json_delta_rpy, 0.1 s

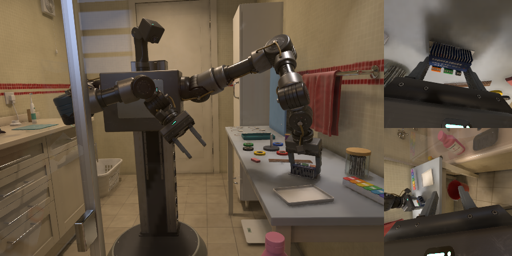R 453 253 139, 38 62 -68, 23 -78 -58, 50. L 330 650 26, -27 21 -94, -63 -78 0, 79. Camera 1214 285 337, -98 -5 -17, -5 100 -4

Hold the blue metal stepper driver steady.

{"left": {"position": {"x": 3.6, "y": -10.4, "z": 7.2}, "rotation": {"roll": -0.6, "pitch": -1.7, "yaw": 3.2}, "grip": 0.63}}
